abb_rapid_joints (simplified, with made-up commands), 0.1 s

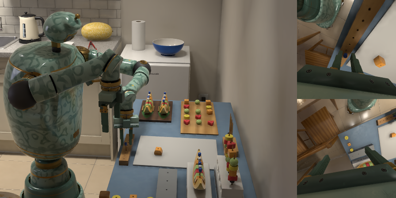R joints 136 62 -105 102 157 -130 87, 454 -344 1129, 0 0 -100, 0 100 0, 110. L joints 88 22 -97 115 98 -90 54, 391 11 863, 5 -16 -99, 92 38 -1, 26. Torso joints 286. Base. Camera 901 -1559 1721, -23 90 -37, 97 25 1
T_ROB_R: MoveAbsJ [135.8,61.5,-104.9,101.7,157.0,-129.9,87.1], v10, fine, tool0;
T_ROB_R: g_MoveTo 110.0;
T_ROB_L: MoveAbsJ [88.4,21.9,-97.1,115.0,98.4,-89.9,54.2], v10, fine, tool0;
T_ROB_L: g_MoveTo 25.9;
Set_torso [286.0];
Set_base [0.0,0.0,0.0];

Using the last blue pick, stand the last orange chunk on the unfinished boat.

T_ROB_L: MoveAbsJ [88.4,21.8,-97.1,114.8,98.4,-89.9,54.0], v10, fine, tool0;
T_ROB_L: g_MoveTo 8.9;
